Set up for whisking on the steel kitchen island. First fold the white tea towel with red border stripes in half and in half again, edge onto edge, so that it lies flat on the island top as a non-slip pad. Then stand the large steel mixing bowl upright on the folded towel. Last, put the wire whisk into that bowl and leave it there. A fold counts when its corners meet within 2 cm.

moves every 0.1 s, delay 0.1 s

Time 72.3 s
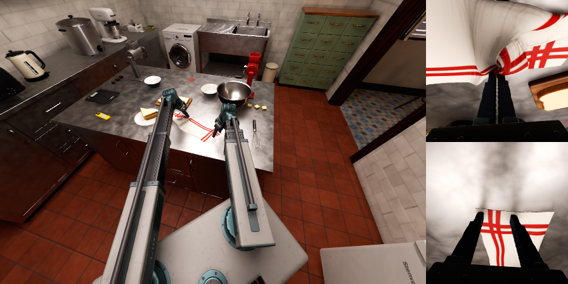C552 R506674402479595522429500430046e521614364 L454671443523591533419499558003e442614397

hold
hold
L500499500
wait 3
R500500499499500500490 L500499500
R500500499499500499490
R500500499500499499490
hold
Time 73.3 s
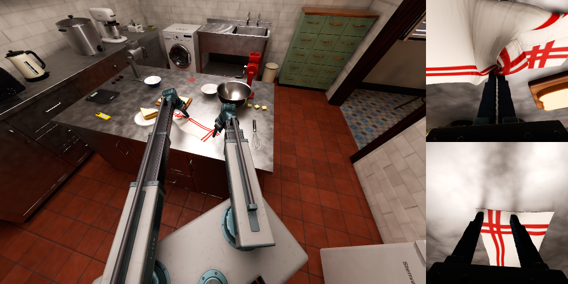C552 R507674402479596521429500430046e521614364 L454671443523591533419499558003e442614398

hold
R500500499500500500490
R501500499500500500490
R501500499500500499490
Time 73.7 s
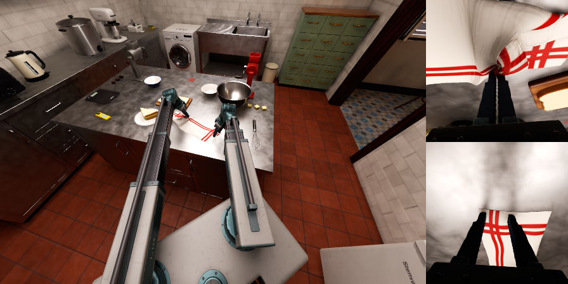C552 R506674402479595521429500429037e521614364 L454671443523591533419499558003e442614398

R500500499499500499490
R501499500500500500490
R501496500503500503490
R500494500506500505490
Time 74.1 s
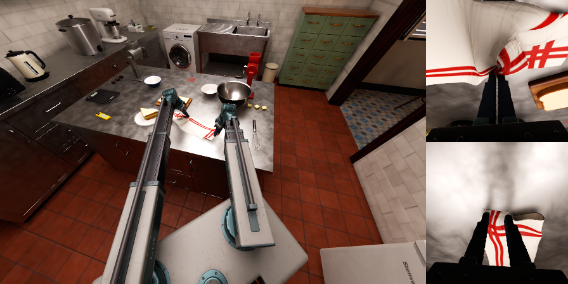C552 R507673401478595523429500430020e522614362 L454671443523591533419499558003e442614397

R500494499505500504490
R500495498502500502492
R500497499500500501494
R500498499500500500500
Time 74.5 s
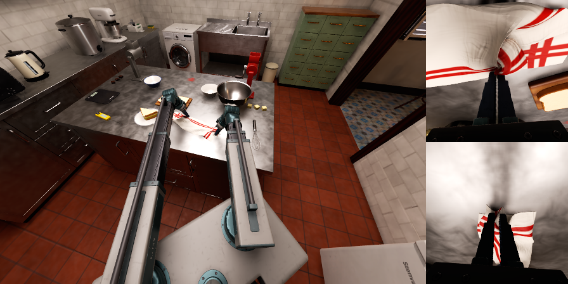C552 R507672401474593526429500430002e524614360 L454671443523591533419499558003e442614397

hold
hold
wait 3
R499497497501499501500 L497494495503500497500
R498495495503499503500 L493489491507500494500
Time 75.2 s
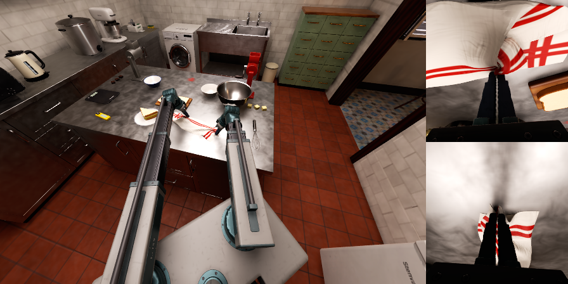C552 R507672401474593526429500429002e524614359 L454671443524591534419500558003e441614396

R497492492505498505500 L489484487511500492500
R496491491505498506500 L487479485513500490500
R496490491505498506500 L487476484514501490500
R496490491506497506500 L487475485514501490500
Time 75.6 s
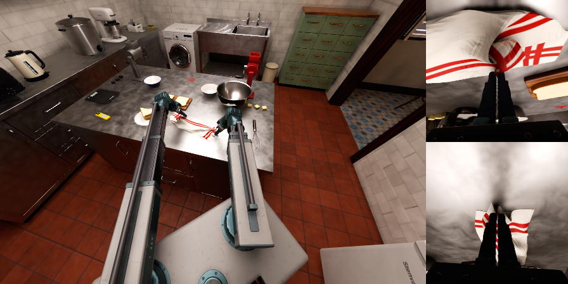C552 R505670398466589531431499427002e527614353 L450665438535581548419501558003e430614381

R496489490506497506500 L487473485514500490500
R496489491506498506500 L487472485513500490500
R497491495505498505500 L489476487511501492500
R498493498503498503500 L492481491508501494500
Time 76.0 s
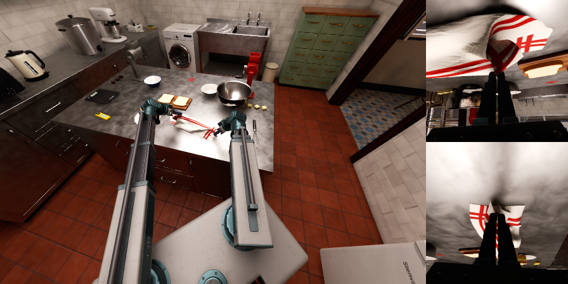C552 R504666395458583537434500425002e529614347 L444654432546564562419501559003e421614368

L496489496505500497500
R500497499
R500498499500500500500
hold
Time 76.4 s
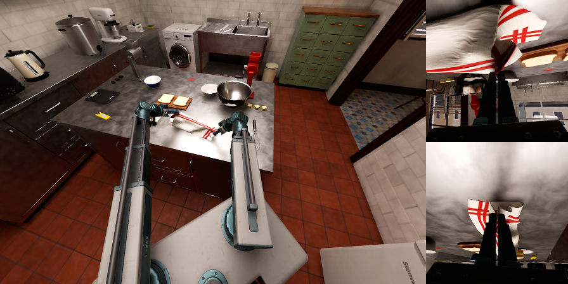C552 R503665395455581538435500424002e530614346 L443651430548558565420500559003e419614365

L500498498
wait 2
L500498499
R500494498e500496499 L500495499e500496501
R500488498e500489499 L500488499e500489501
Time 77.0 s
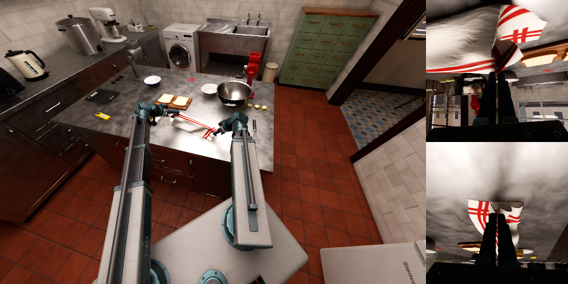C552 R503665395455581538435500424002e530614346 L443651430548559565420500559003e419614365

R500480499e500482500 L500481499e500482500
R500475499e501479499 L500475499e499479499
R500470499e502478497 L500470498e499478498
R500470498e502478497 L500470498e499478498
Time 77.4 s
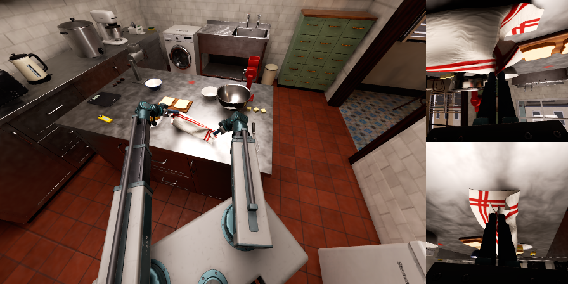C552 R503664395455580539435500424002e530614346 L443650430549558566420500559003e419614365

R500472498e501478498 L500472499e499478499
R500473499e501478499 L500474499e500478500
R500472499e501478499 L500473499e500478500
R500472499e501478499 L500473499e500478500
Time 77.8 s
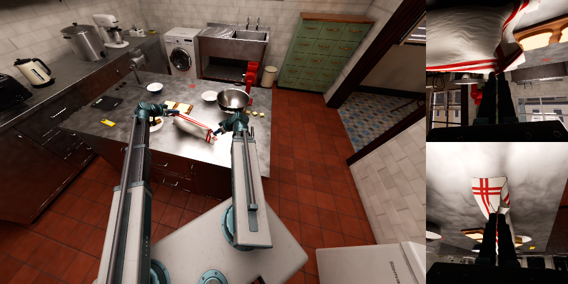C552 R503664395454580539435500424002e530614346 L443650430549557566420500559003e419614365

R500473499e500478499 L500474499e500478500
R500476499e499478500 L500477498e500478501
R500481498e498480501 L500481498e501480502
R500489498e499489501 L500489499e501489501
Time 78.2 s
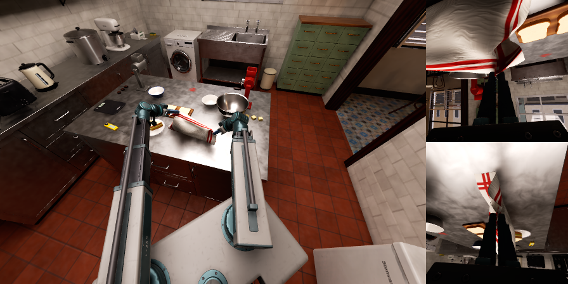C552 R503665395455581538435500424002e530614346 L443651430548558565420500559003e419614365

hold
hold
hold
hold
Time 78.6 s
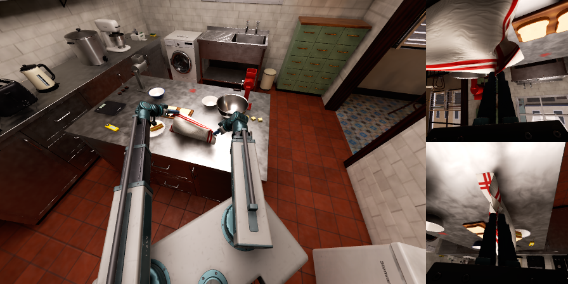C552 R503665395456581538435500424002e530614346 L443651430548559565420500559003e419614365

hold
hold
hold
hold
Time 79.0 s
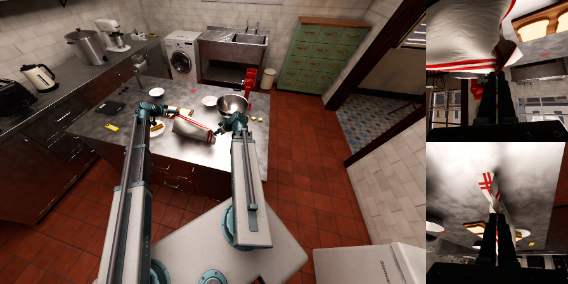C552 R503665395455581538435500424002e530614346 L443651430548559565420500559003e419614365

hold
hold
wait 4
R507499506503498496500 L505498502500498500500
R513501514506495492500 L510496506501496499500
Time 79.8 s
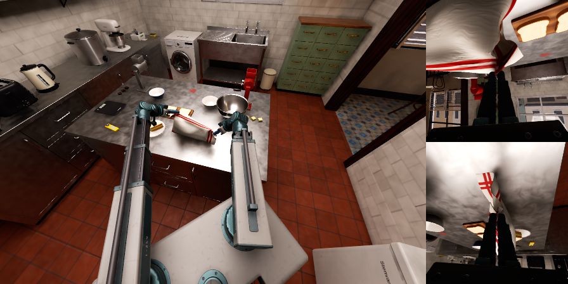C552 R503665395456581538435501424002e530614347 L443651431548559565419500559003e420614365

R519501520508494488500 L515494510502494499500
R521500522510493486500 L517493512503493498500
R522498523512493486500 L518491513504493498500
R522495523513493486500 L517489512505493497500
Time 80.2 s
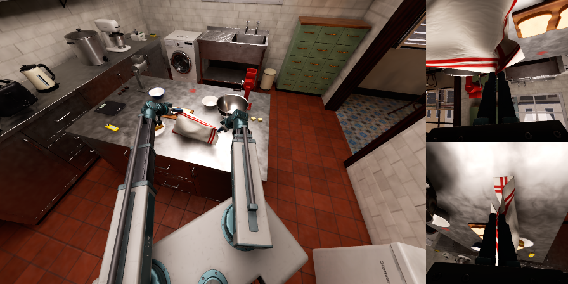C552 R512666405466583545445522419002e531614352 L450649436543556571414500552003e429614366

R522492523514494486500 L517488512505493497500
R522489523515495486500 L516487512505493497500
R521486522515495487500 L516486512506493497500
R521483522516495488500 L516485511506493498500
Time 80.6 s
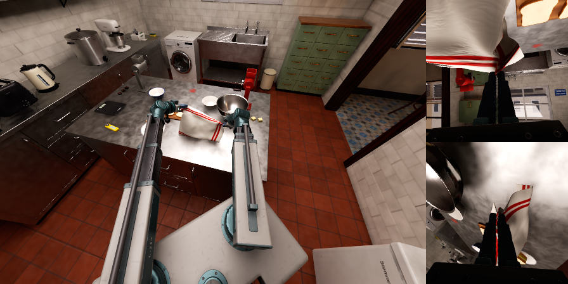C552 R521663415478577559460548422003e533614353 L457645442538549579410501543003e438614367

R521479522517495488500 L517484511507493498500
R521476522517496489500 L517483511507494497500
R521474522518496490500 L516483512507494497500
R520472521517497490500 L515483511507493498500
